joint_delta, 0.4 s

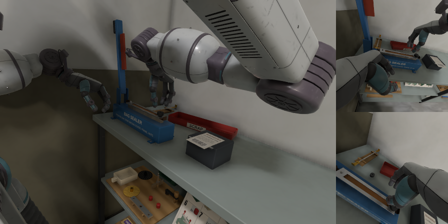R joints 70 20 -87 122 24 -99 89, 494 133 142, 1 1 -100, 100 9 1, 34, tips 21 30 153, 34 84 154, 9 85 154. L joints -32 15 30 140 66 -66 18, 293 272 107, 6 -71 -70, -98 -19 11, 30, tips 21 -33 153, 30 -83 155, 6 -83 155. Torso joints 554. Base. Camera -27 -439 334, 68 68 -29, 72 -68 10

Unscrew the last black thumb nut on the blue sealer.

R464478517513483352632499t500500500i500500500m500501500 L500500500500500500500501t500500500i500500500m500500500 B500500500
